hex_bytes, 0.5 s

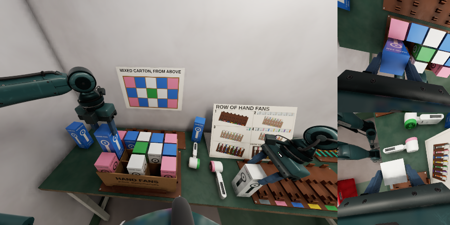R 325 419 207, -41 91 2, 4 0 100, 60. L -247 322 314, -1 100 0, 100 1 -9, 55. Base. Head 5 36. Camera 577, 0 59 81, 100 0 0

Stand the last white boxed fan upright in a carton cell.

7F480081C806804800861803803B74800800800875800800800800800
